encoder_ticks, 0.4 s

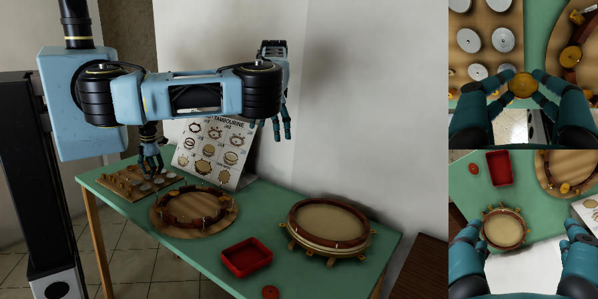R joints 92 31 -83 85 -89 98 144, 522 -125 364, 0 0 -100, 0 100 0, 112, tips 19 -66 131, 19 66 131, -19 66 131, -19 -66 131. L joints 52 84 -101 134 -131 60 -8, 253 291 101, 0 0 -100, 35 -94 0, 23, tips 19 19 130, 19 -20 131, -19 -21 131, -19 21 131. Torso joints 862. Base. Camera 8 -817 651, 43 82 -38, 89 -46 0
3094,2399,1104,3011,1033,3165,3686,112,19,-66,131,19,66,131,-19,66,131,-19,-66,131,2636,3000,901,3570,560,2732,1959,23,19,19,130,19,-20,131,-19,-21,131,-19,21,131,862,0,0,2048

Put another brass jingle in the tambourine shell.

3094,2400,1104,3013,1034,3165,3687,112,19,-66,131,19,66,131,-19,66,131,-19,-66,131,2684,2695,933,3477,593,2875,2120,8,18,14,129,19,-12,128,-19,-11,128,-19,11,128,862,0,0,2048
